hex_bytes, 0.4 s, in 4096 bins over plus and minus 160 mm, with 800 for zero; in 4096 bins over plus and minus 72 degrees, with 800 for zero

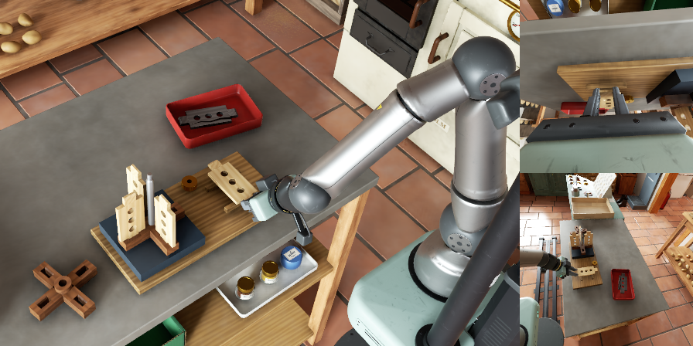R 86 1127 906, -41 77 50, -76 1 -65, 23. Base. Camera 1183, 7 75 66, 100 -9 0

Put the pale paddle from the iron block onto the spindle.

64583962A8077DD542EB9800800800
